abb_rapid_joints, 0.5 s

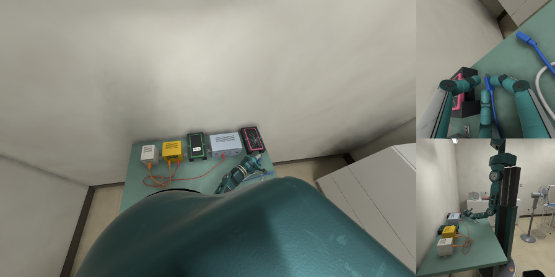R joints 69 0 71 38 35 144, 177 -489 20, 0 -86 -51, 0 51 -86, 21, tips 0 -19 152, 16 9 152, -16 9 152. Torso joints 721. Base. Head -38 57. Camera 85 -43 783, 43 -33 -84, -61 -79 0
MoveAbsJ [69.2,0.1,71.2,37.9,34.6,143.8], vmax, fine, tool0;
g_MoveTo 21.4;
Set_thumb [0.0,-19.4,152.2];
Set_index [16.2,9.4,152.2];
Set_middle [-16.3,9.4,152.0];
Set_torso [721.2];
Set_base [0.0,0.0,0.0];
Set_head [-37.9,57.0];

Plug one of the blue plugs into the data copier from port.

MoveAbsJ [69.2,0.2,70.9,37.9,34.5,143.8], vmax, fine, tool0;
g_MoveTo 7.1;
Set_thumb [0.0,-10.4,152.3];
Set_index [9.4,5.8,152.3];
Set_middle [-10.7,5.9,151.9];
